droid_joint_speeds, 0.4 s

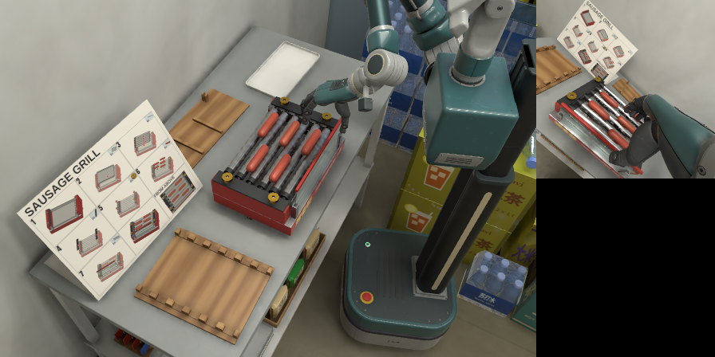R joints 138 14 -101 131 -87 83 -55, 356 57 270, 5 2 -100, 98 -19 4, 77, tips 15 1 124, 21 94 126, 4 93 126, -13 93 122, -27 91 108. Torso joints 623. Base. Camera 382 955 1196, 8 -61 -79, -99 -13 1

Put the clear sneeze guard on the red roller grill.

[0.01, 0.01, 0.01, -0.01, 0.02, 0.01, -0.02, 0.00, 0.000, -0.020, -0.002, 0.000, 0.016, -0.005, 0.000, 0.017, 0.000, 0.000, 0.020, 0.001, -0.002, 0.016, -0.009, 0.001, 0.000, 0.000, 0.000]
